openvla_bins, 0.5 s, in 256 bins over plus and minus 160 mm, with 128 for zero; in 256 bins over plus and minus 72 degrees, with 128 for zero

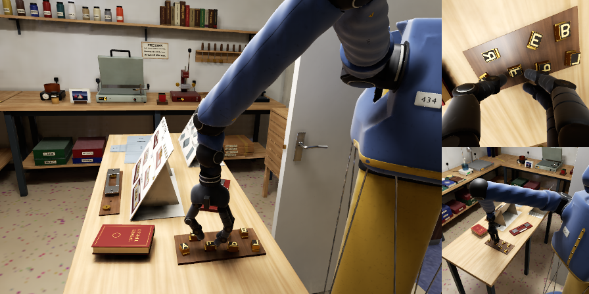R -33 263 887, -2 94 35, 98 8 -16, 32, tips 0 -28 176, 15 27 178, -15 26 178. Base. Camera 624, 6 -94 -35

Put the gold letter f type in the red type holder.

126 143 133 127 128 127 54 128 128 128 128 128 128 128 128 128 128 128 128
